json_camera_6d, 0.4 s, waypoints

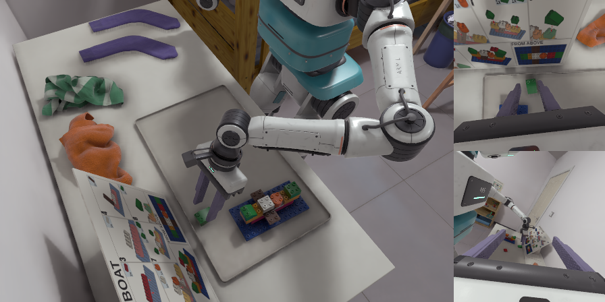R -135 -505 864, 28 82 -49, -88 2 -47, 128. L -54 139 813, -27 71 66, -59 -66 47, 46. Base. Camera 814, 0 -57 -82
{"right": {"position": [-0.135, -0.505, 0.864], "rotation": [0.381, -0.567, -0.730, -0.880, 0.020, -0.475], "gripper": 0.128}, "left": {"position": [-0.054, 0.139, 0.813], "rotation": [-0.763, 0.262, -0.590, -0.589, -0.657, 0.470], "gripper": 0.046}, "base": [0.000, 0.000, 0.000]}

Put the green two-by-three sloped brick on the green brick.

{"right": {"position": [-0.135, -0.505, 0.864], "rotation": [0.381, -0.567, -0.730, -0.880, 0.020, -0.475], "gripper": 0.128}, "left": {"position": [-0.062, 0.148, 0.827], "rotation": [-0.746, 0.249, -0.618, -0.600, -0.655, 0.460], "gripper": 0.046}, "base": [0.000, 0.000, 0.000]}
